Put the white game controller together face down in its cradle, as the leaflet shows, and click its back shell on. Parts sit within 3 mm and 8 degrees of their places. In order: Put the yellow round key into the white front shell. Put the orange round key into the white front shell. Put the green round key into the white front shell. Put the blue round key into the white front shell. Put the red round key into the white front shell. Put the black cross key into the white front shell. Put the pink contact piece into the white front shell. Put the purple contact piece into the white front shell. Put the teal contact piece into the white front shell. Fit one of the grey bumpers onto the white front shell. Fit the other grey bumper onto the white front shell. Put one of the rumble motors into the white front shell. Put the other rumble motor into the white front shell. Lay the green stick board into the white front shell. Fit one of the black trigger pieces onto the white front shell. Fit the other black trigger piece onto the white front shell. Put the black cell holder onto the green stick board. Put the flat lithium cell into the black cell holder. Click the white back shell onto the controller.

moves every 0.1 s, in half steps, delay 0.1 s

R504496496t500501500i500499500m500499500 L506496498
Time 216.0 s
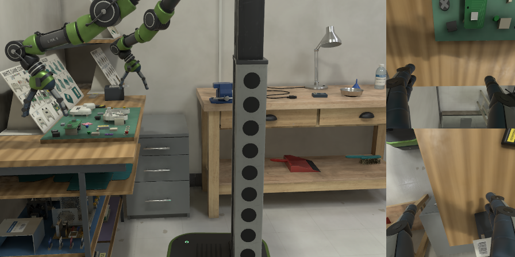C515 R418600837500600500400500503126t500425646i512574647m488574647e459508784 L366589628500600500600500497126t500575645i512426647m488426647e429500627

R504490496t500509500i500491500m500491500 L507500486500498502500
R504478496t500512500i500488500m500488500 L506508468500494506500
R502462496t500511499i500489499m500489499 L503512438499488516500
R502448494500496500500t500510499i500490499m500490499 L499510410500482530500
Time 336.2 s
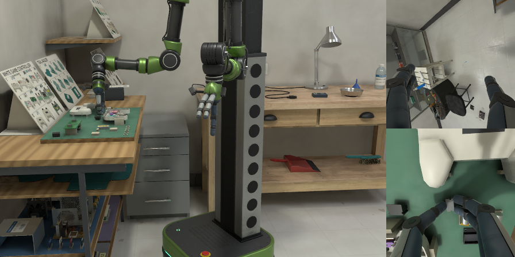C515 R389614749499600500488500599012t500484646i512513648m488513647e473556772 L513590590483581444526559577126t500575645i512426647m488426647e543556688

R502492502500500502500t500506498i500496498m500496499
R502476502500500506500
R504464502495498518500
R504456502492492538500
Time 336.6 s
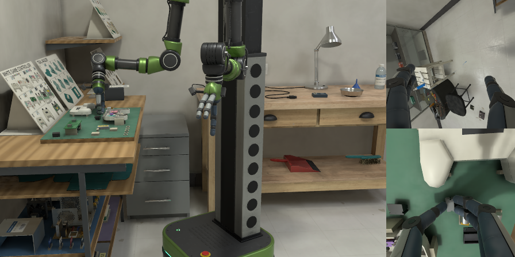C515 R389613749499600500488500599011t500485645i512513647m488513647e474556772 L513590590483581444526559577126t500575645i512426647m488426647e543556688

R508454502491476556500
R510452501497456566500
R510454499507438566500
R510458497519426561500
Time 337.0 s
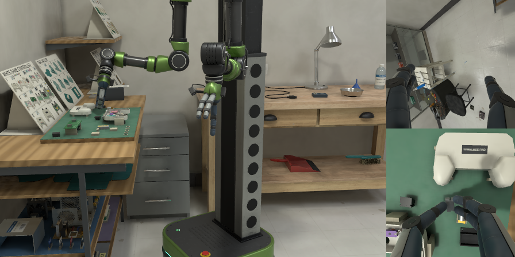C515 R389606749473596494477499597011t500485645i512513647m488513647e486556773 L513590590483581444526559577126t500575645i512426647m488426647e543556688

R508462496529420552500
R508466494538418544500
R508470492546418538500
R509474488550418537500
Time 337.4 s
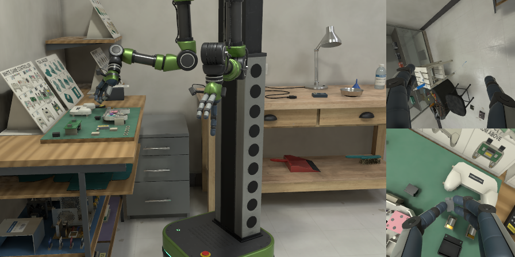C515 R390599749447584488442474577011t500485645i512513647m488513647e495556773 L513590590483581444526559577126t500575645i512426647m488426647e543556688

R511476489554418531500
R511478487559420525500
R511482487563422521500
R511484485563422519500
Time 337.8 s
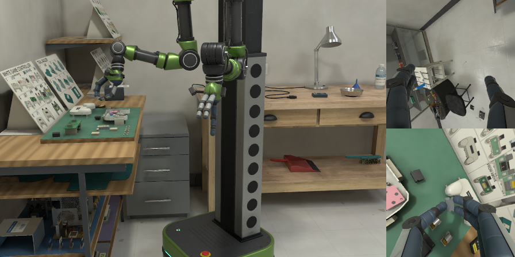C515 R391595747438577485423444531011t500485645i512513647m488513647e496556775 L513590590483581444526559577126t500575645i512426647m488426647e543556688

R511488485565422519500
R513488483565422519500
R513492483565422519500
R513494483563422519500
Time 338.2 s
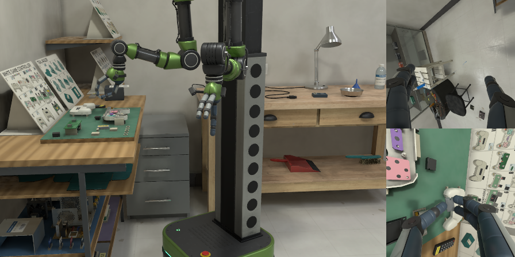C515 R392593744435575485430434474011t500485645i512513647m488513647e496556777 L513590590483581444526559577126t500575645i512426647m488426647e543556688

R513496485563422517500
R513496485563420513500
R511498485564420509500
R511500483562418505500
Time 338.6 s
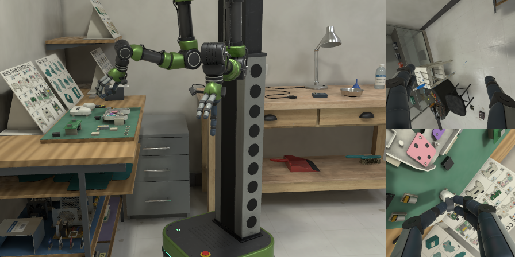C515 R394592741435574482460447425011t500485645i512513647m488513647e497555780 L513590590483581444526559577126t500575645i512426647m488426647e543556688

R511504483560418499500
R511504483558416493500
R509506484557416489500
R509506482555414487500
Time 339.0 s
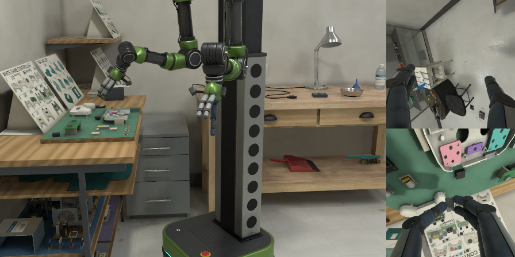C515 R396592738444580480502478403011t500485645i512513647m488513647e497555781 L513590590483581444526559577126t500575645i512426647m488426647e543556688

R509508482551412485500
R511510483545410482500
R511510483539408480500
R511512483535408478500
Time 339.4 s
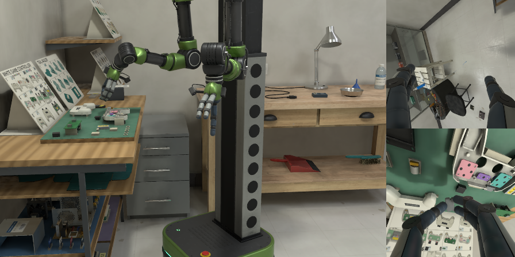C515 R398594734461590482549504413011t500485645i512513647m488513647e496555781 L513590590483581444526559577126t500575645i512426647m488426647e543556688

R509512480531406478500
R509514480527404477500
R509518480521404481500
R509522482517404483500
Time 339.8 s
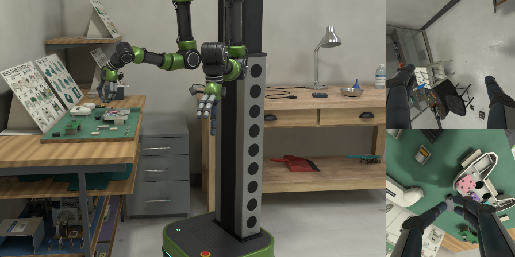C515 R400597731483597485588508452011t500485645i512513647m488513647e495556779 L513590590483581444526559577126t500575645i512426647m488426647e543556688

R509526486511418487500
R504530492504440492500
R502526498502466496500
R502516500500484500500
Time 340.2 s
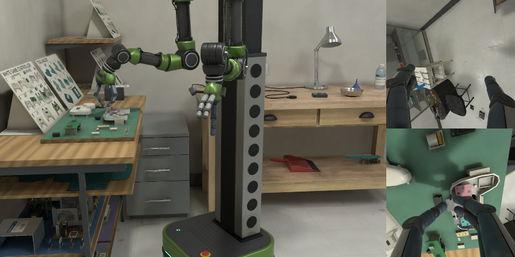C515 R401601728499599489600501499011t500485645i512513647m488513647e493556778 L513590590483581444526559577126t500575645i512426647m488426647e543556688

R502506502500494500500
hold
R502500502
hold
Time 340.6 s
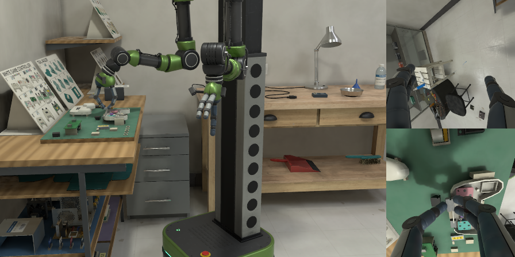C515 R401603728500599489600501506011t500485645i512513647m488513647e494556778 L513590590483581444526559577126t500575645i512426647m488426647e543556688

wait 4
R502500500500504498500
R504502500498508498500
R504504500498508498500
R504504502
